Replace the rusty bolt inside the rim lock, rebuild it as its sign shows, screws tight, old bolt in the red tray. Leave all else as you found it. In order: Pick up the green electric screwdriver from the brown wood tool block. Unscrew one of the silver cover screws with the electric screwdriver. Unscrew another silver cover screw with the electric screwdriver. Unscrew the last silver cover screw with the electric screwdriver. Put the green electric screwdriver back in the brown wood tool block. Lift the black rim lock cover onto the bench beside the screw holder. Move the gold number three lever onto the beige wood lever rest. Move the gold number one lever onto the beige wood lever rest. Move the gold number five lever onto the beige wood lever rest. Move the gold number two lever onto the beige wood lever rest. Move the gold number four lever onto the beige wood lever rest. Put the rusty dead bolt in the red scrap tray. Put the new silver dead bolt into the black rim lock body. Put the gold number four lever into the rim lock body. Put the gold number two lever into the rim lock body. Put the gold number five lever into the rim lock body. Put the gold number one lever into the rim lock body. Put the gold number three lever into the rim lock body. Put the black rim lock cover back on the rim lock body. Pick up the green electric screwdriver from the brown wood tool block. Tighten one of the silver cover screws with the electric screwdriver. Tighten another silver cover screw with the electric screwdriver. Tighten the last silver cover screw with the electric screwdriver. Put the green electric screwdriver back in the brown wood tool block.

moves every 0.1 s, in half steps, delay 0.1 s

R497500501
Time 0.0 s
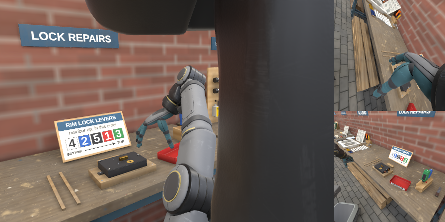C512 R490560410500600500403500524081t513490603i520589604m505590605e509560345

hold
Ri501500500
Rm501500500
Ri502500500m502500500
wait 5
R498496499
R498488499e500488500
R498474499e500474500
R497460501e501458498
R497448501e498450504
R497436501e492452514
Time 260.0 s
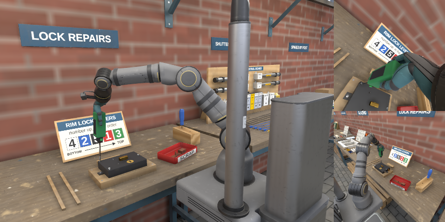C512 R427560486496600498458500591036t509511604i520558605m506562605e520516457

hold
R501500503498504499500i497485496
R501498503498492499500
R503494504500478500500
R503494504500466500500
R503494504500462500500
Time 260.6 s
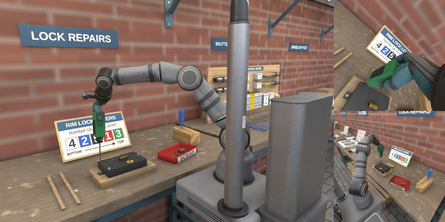C512 R426560486497600498450500587036t512511604i519559605m505561605e521515457

R502494501500460500500
R502494501500458500500
R502494501500458500500t511537487i498482495m499484494
R502494501497458501500
R502490501497458501500
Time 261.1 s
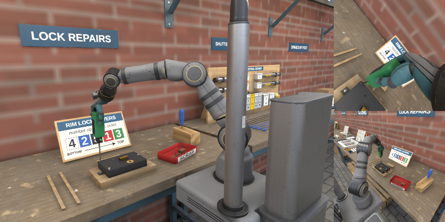C512 R426560486498600497426500567035t524513604i518561606m504559605e526512460

R503484499497458501500t505534488i499481494m500487495
R503482499500470500500
hold
hold
R505498503498500499500t493530491m501492496
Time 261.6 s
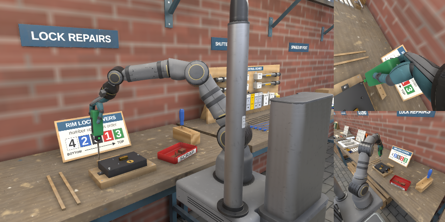C512 R426557486498600497412499548029t535517603i516561605m503555604e529511463

Rt490529491
hold
Rt489530491m501491496
R502496501
R503496499t488528492i502482495m501492496
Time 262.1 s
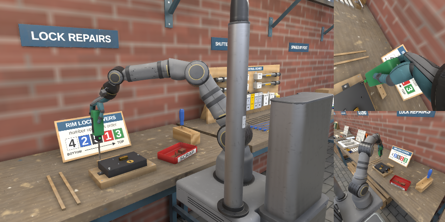C512 R426558486498600496412500548030t533517603i516562605m503556605e529511464

R509494491498508499500t487524494i502484496m501493497
R516492479498518499500t487521496i502485497m501494498
R525490466501530498500t490520496i501486497
R530486457501538498500t493520496i500487497m500492497
R535486451502542496500t496520496
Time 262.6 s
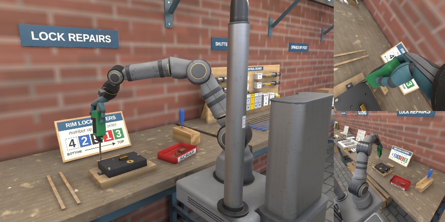C512 R429557482499600496418501557035t522513605i519562606m504560606e530510461

R535484451502544496500t498519496i499488497m500492497
R535484451502544496500
R535484451504544497500
R535484451503544499500t498519497i500489498
R535488453501542498500
